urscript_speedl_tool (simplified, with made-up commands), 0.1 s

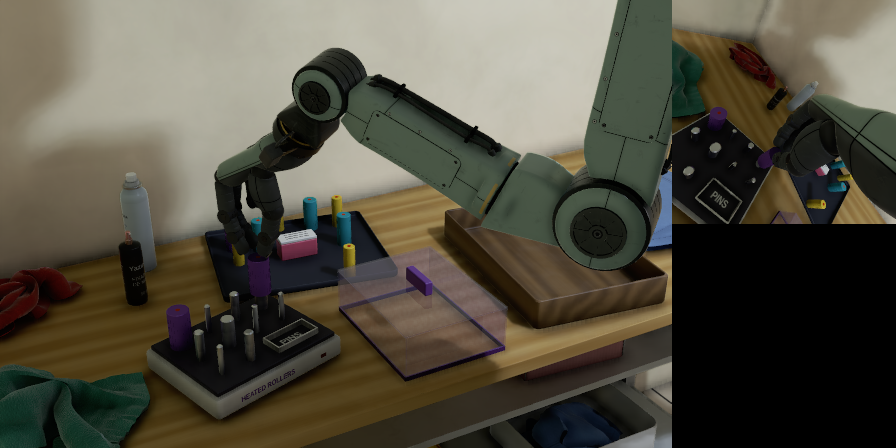R -125 552 1085, 0 100 0, -79 0 61, 10, tips 20 41 149, 31 68 150, 8 71 150, -13 48 79. Base. Camera 691, -1 44 90, 100 3 0

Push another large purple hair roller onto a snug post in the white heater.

speedl(in_tool([0.000, 0.000, 0.000, 0.00, 0.00, 0.00]), a=5)
rq_move(252)
set_thumb([0.001, 0.016, 0.000])
set_index([0.000, -0.017, 0.001])
set_middle([0.000, -0.014, 0.000])
set_ring([0.000, 0.000, 0.000])
set_base([0.000, 0.000, 0.00])
